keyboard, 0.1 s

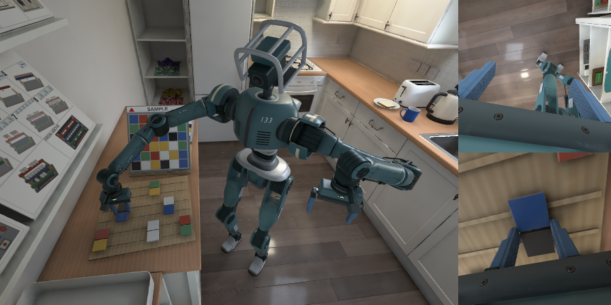R -444 845 624, 0 100 1, -97 1 -22, 46. L 338 580 437, 0 100 0, -95 0 31, 110. Base. Camera 876, 2 62 78, 100 -4 0

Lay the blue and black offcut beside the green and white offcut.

R> d5 r6 w2 e1 x8
